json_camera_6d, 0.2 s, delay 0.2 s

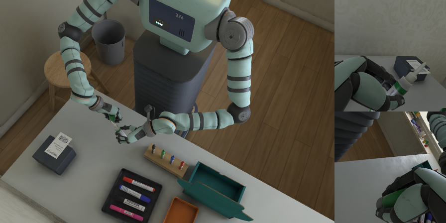R -235 30 1190, -7 55 83, 99 13 -1, 18, tips 13 23 104, 18 53 106, 3 54 105. L -190 82 1108, -78 -16 60, 49 -76 43, 16, tips 13 -24 104, 17 -52 106, 4 -53 105. Base. Camera 1181, 9 -45 -89
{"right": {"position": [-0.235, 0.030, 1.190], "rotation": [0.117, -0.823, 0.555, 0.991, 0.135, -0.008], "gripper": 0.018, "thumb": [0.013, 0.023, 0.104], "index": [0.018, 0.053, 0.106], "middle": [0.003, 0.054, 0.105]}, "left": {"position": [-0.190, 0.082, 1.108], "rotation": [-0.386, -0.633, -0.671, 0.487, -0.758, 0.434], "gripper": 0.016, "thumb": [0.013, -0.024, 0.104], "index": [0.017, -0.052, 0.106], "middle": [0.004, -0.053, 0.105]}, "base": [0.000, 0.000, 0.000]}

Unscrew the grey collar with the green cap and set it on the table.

{"right": {"position": [-0.239, 0.052, 1.238], "rotation": [0.395, -0.789, 0.471, 0.914, 0.387, -0.120], "gripper": 0.004, "thumb": [0.013, 0.027, 0.104], "index": [0.018, 0.050, 0.105], "middle": [0.003, 0.053, 0.104]}, "left": {"position": [-0.190, 0.082, 1.108], "rotation": [-0.386, -0.633, -0.671, 0.487, -0.758, 0.434], "gripper": 0.001, "thumb": [0.016, -0.043, 0.098], "index": [0.017, -0.037, 0.100], "middle": [0.004, -0.049, 0.104]}, "base": [0.000, 0.000, 0.000]}
